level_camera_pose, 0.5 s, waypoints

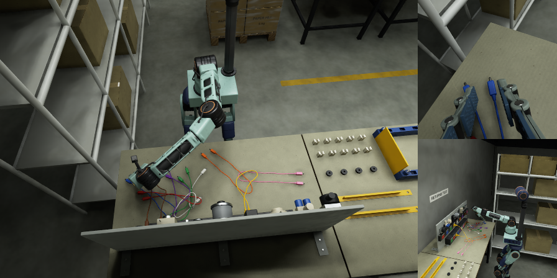R -382 1080 483, -46 78 43, 67 0 74, 34. Base. Camera 1164, -3 85 53, 100 3 0
R404770371454578543567500574034 B500500500

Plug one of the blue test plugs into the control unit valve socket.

R401785375454577544568500573034
